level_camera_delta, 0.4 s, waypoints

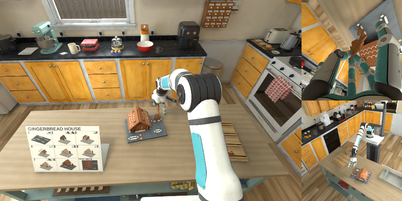R 53 710 738, -7 93 36, -98 0 -19, 4, tips 0 -10 147, 89 -29 145, 6 8 147, -6 7 147, -90 -29 145. Base. Camera 1794, 0 68 73, 100 0 0

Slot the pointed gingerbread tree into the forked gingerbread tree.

R494558505502495502496t501516490i500500500m492492494r511486489l500500500 B500500500
